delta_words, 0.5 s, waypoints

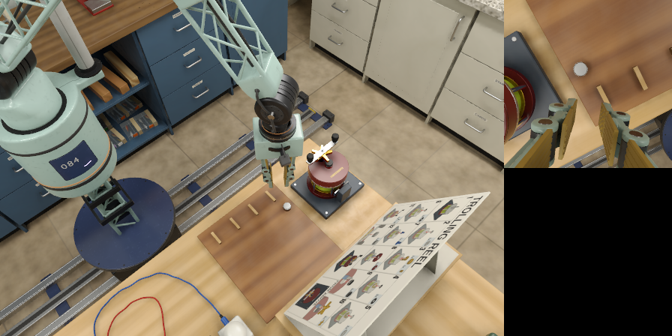R 10 964 592, 0 100 1, -100 0 -6, 33. Camera 1056, -6 83 55, 100 7 0

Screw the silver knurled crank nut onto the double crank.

R right 11 near 24 ccw 39
